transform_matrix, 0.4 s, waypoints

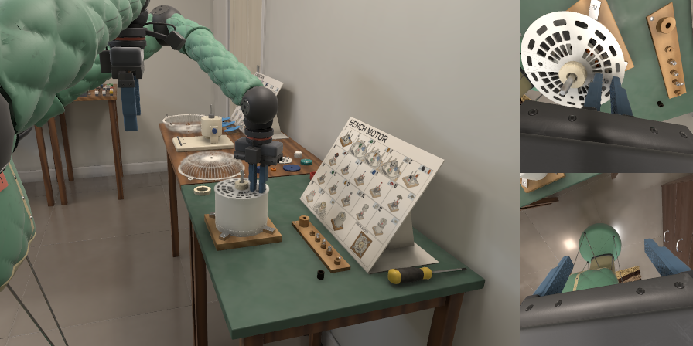R 454 -184 368, 0 0 -100, 0 -100 0, 110. L 729 -6 139, 0 0 -100, 80 -60 0, 14. Camera 511 -947 540, 21 91 -35, 98 -22 3
right matrix: 1.000 0.000 -0.002 0.454 0.000 -1.000 -0.001 -0.184 -0.002 0.001 -1.000 0.368; gripper: 0.110
left matrix: 0.602 0.798 0.002 0.729 0.798 -0.602 0.000 -0.006 0.002 0.002 -1.000 0.139; gripper: 0.014

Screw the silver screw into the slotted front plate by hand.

right matrix: 1.000 -0.001 -0.002 0.454 -0.001 -1.000 -0.002 -0.184 -0.002 0.002 -1.000 0.368
left matrix: 0.020 1.000 0.001 0.729 1.000 -0.020 0.003 -0.006 0.003 0.001 -1.000 0.138; gripper: 0.000
